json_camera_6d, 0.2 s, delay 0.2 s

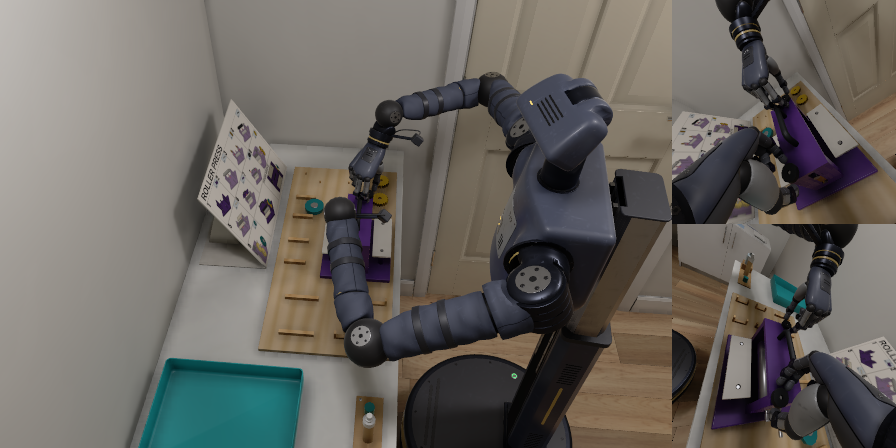R 91 -87 1692, 1 68 73, -59 60 -54, 32, tips 15 23 124, 24 70 125, 6 71 126, -10 40 66, -21 39 60. L 27 33 1579, 0 68 73, -3 73 -68, 19, tips 15 -23 125, 15 -71 125, 6 -43 74, -9 -40 66, -21 -39 60. Base. Camera 2147, 0 -68 -73
{"right": {"position": [0.091, -0.087, 1.692], "rotation": [0.807, 0.428, -0.408, -0.591, 0.597, -0.543], "gripper": 0.032, "thumb": [0.015, 0.023, 0.124], "index": [0.024, 0.070, 0.125], "middle": [0.006, 0.071, 0.126], "ring": [-0.010, 0.040, 0.066], "little": [-0.021, 0.039, 0.060]}, "left": {"position": [0.027, 0.033, 1.579], "rotation": [1.000, 0.022, -0.021, -0.031, 0.730, -0.683], "gripper": 0.019, "thumb": [0.015, -0.023, 0.125], "index": [0.015, -0.071, 0.125], "middle": [0.006, -0.043, 0.074], "ring": [-0.009, -0.040, 0.066], "little": [-0.021, -0.039, 0.060]}, "base": [0.000, 0.000, 0.000]}

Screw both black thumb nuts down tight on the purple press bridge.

{"right": {"position": [0.091, -0.086, 1.691], "rotation": [0.996, -0.071, 0.058, 0.091, 0.730, -0.677], "gripper": 0.022, "thumb": [0.015, 0.027, 0.124], "index": [0.024, 0.065, 0.125], "middle": [0.006, 0.063, 0.125], "ring": [-0.010, 0.040, 0.066], "little": [-0.021, 0.039, 0.059]}, "left": {"position": [0.026, 0.033, 1.579], "rotation": [0.741, -0.493, 0.456, 0.671, 0.542, -0.506], "gripper": 0.011, "thumb": [0.016, -0.029, 0.125], "index": [0.015, -0.067, 0.125], "middle": [0.006, -0.043, 0.074], "ring": [-0.009, -0.040, 0.066], "little": [-0.021, -0.040, 0.059]}, "base": [0.000, 0.000, 0.000]}
